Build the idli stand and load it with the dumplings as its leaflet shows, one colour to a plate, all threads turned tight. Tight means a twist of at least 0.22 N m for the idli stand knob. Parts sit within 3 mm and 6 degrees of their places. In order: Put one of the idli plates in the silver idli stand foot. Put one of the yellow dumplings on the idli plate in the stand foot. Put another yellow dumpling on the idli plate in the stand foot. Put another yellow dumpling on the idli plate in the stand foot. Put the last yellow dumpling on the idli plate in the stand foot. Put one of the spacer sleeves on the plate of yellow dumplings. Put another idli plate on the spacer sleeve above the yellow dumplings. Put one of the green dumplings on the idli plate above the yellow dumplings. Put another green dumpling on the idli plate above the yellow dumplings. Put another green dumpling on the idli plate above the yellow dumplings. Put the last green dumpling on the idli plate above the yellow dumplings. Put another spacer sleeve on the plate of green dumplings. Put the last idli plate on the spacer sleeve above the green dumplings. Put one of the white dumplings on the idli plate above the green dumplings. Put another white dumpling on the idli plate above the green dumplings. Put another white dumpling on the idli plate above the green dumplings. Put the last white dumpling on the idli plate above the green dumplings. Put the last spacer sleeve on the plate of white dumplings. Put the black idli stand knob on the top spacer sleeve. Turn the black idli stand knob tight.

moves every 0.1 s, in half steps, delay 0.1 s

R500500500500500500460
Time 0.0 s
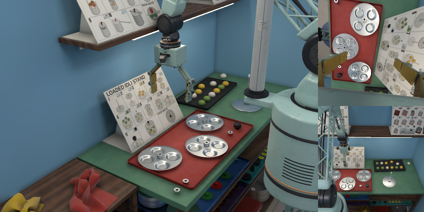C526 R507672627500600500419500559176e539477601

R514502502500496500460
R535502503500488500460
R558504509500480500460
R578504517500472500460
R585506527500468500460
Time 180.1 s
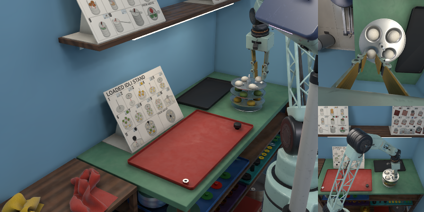C526 R630682711512598515423500564036e622525606

R501512502
hold
hold
hold
R500500500500500500516
hold
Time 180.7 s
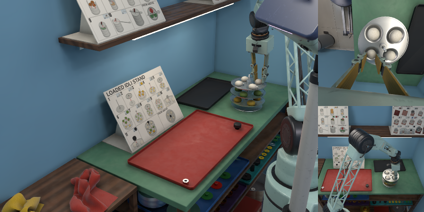C526 R631684712512598515423500563036e623527608

hold
hold
hold
hold
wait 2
R500476500
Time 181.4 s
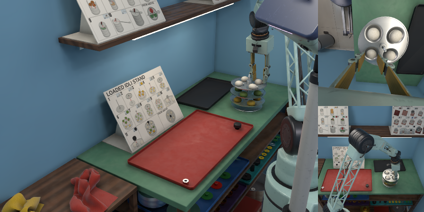C526 R631684712512598515423500563052e623527608

R499448498
R489422488
R477420471500498500500
R455448446498498501500
R438484426496498502500
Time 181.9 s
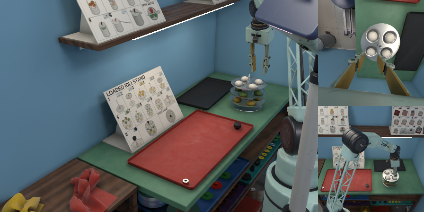C526 R627669708512598516422500563052e622522598

R429514417
R429520413495498503500
R430524414
R428526415494498505500
R427524413494498505500
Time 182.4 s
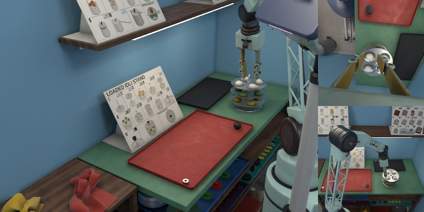C526 R609672686511598514421500562052e616516583

R429524413494498505500
R429524413494498505500
R428524415494498505500
R427524413494496505500
R428526415492496506500
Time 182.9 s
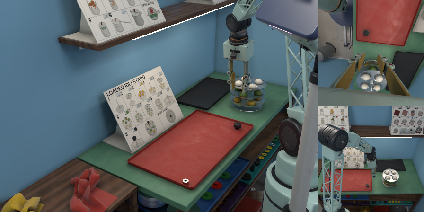C526 R590678663510599513420500560052e611513572

R430524414
R430526414492498506500
R430524410
R431524412492498506500
R435524407492498506500
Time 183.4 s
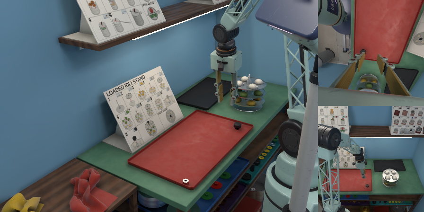C526 R572684640508599511419500559052e606512564

R440526407492498506500
R443524404492498506500
R444524403492498506500
R448524401492496506500
R451526399490496507500
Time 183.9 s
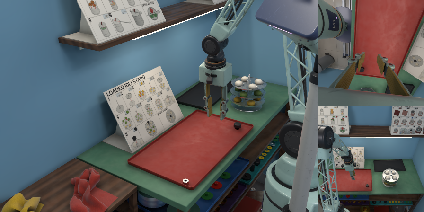C526 R556690616507599510418500557052e601512557

R453526398490498507500
R451524399490498507500
R451524397
R451524399489498505500
R452526396489498505500
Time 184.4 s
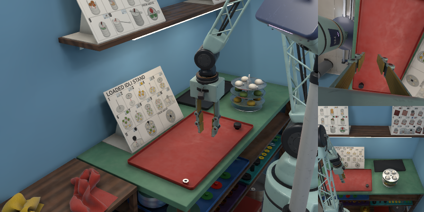C526 R543696589505600508417499555052e595512551

R453526398489498505500
R451524399489498505500
R451524399489498505500
R453524398489498505500
R453524398489498505500
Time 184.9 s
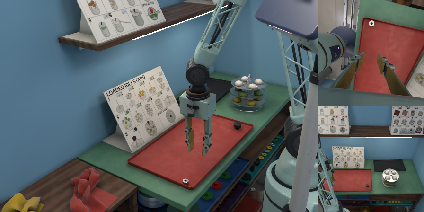C526 R531702563503600507416499554052e584513544

R452526401487498505500
R454526404
R463526422488498504500
R475526441
R489520470
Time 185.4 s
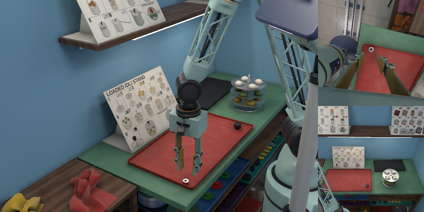C526 R519708540501600503415499552052e571517535

R496512488
hold
R500502500
hold
hold
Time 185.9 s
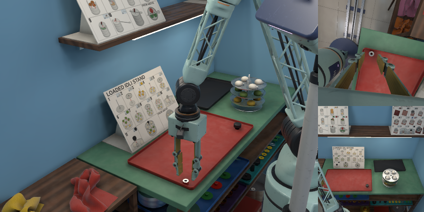C526 R518710537500600500415500552052e567518535

R500514500500500500490
R500528500
R498534501
R500528500
R500520500
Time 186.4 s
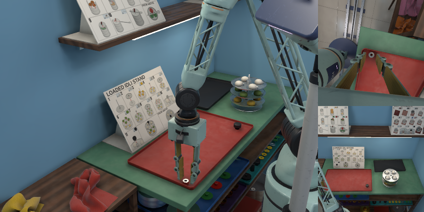C526 R518716537501600500415500552042e561521535

R500512500
hold
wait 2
R500500500500500500460
R500500500500500500460
R500500500500500500460
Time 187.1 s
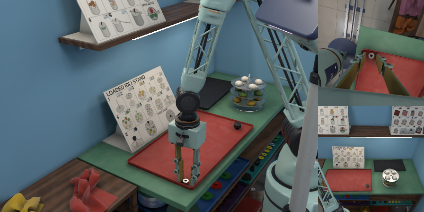C526 R518718537500600500415500552041e558522535

hold
hold
hold
hold
hold
R504480507
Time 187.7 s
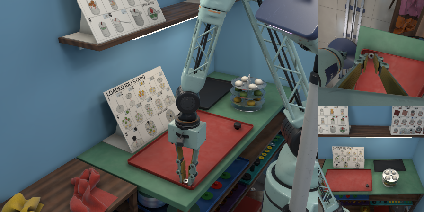C526 R518718537500600500415500552023e558522535

R508460521500498500500
R522454552500494500500
R531464579500492500500
R540470596500492500500
R541474600504492498500
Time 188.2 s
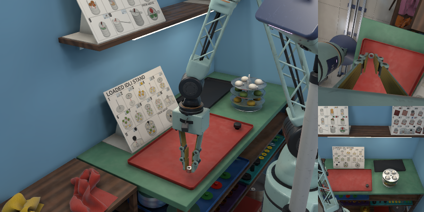C526 R523709549499600498412500548023e570517541

R543478599507492496500
R541478596509492496500
R541478596507492496500
R541478596507492496500
R542478597507492496500
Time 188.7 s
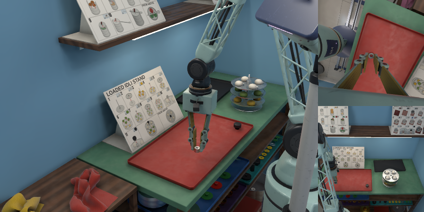C526 R534702575498600497409500541023e584514551

R541478598507492496500
R541478600506490495500
R543476599506490495500
R541476600506492495500
R541478600506492495500
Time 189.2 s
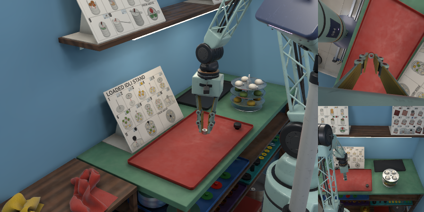C526 R544696601498600497406499533023e594513559

R542478602506490495500
R546478600506490495500
R549476596506492495500
R550476596506492495500
R554476594506490495500
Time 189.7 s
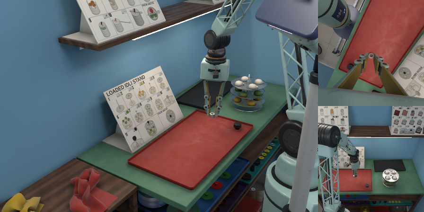C526 R556690627498600498403499526023e599514567

R558478594504490496500
R561478590504492496500
R563478589504492496500
R564478587504490496500
R565478588504490496500
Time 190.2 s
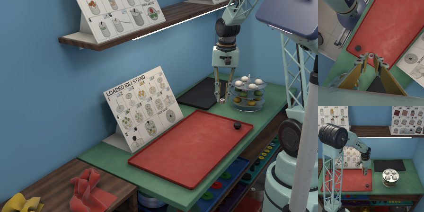C526 R571683651498600498401498517023e605515575

R565478588504492496500
R566478587504492496500
R565476588503492496500
R565476588503492496500
R564478587503492496500
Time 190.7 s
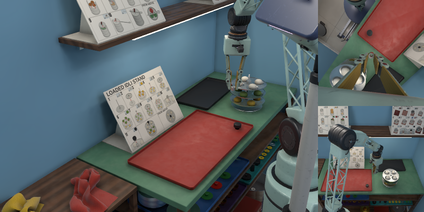C526 R588677674498600499400498509023e611517585

R564478587504490496500
R565478588504490496500
R565478588503492496500
R564478587503492496500
R563482585504490498500
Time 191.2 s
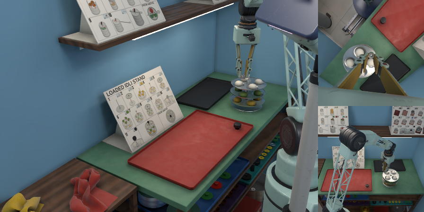C526 R605670697499600498400499500023e616522598

R554490571503492496500
R541498555503494496500
R522504534
R509506513
R501506502
